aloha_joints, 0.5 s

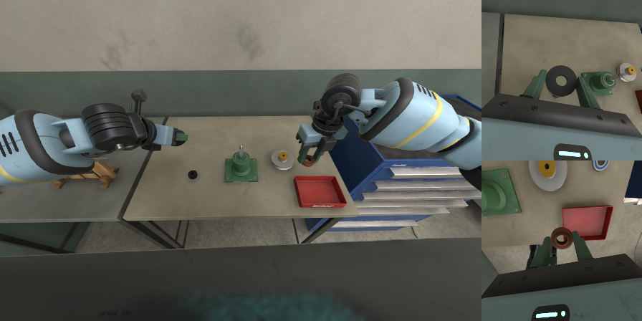R joints 93 48 -75 109 -95 98 53, 448 -229 178, 1 1 -100, 12 -99 -1, 40. L joints 89 55 -76 124 -132 68 56, 524 192 218, 68 -21 -70, -30 -95 0, 57. Torso joints 491. Base. Head -2 50. Camera 126 -3 560, 64 -2 -77, -4 -100 0
[1.552, 0.957, -1.322, 2.157, -2.312, 1.179, 0.971, 0.52, 1.625, 0.835, -1.318, 1.905, -1.659, 1.706, 0.924, 0.37, 0.491, 0.000, 0.000, 0.000, -0.039, 0.872]

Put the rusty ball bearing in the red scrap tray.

[1.553, 0.958, -1.322, 2.159, -2.312, 1.180, 0.972, 0.44, 1.454, 1.065, -1.346, 1.992, -1.765, 1.548, 0.887, 0.26, 0.491, 0.000, 0.000, 0.000, -0.038, 0.872]
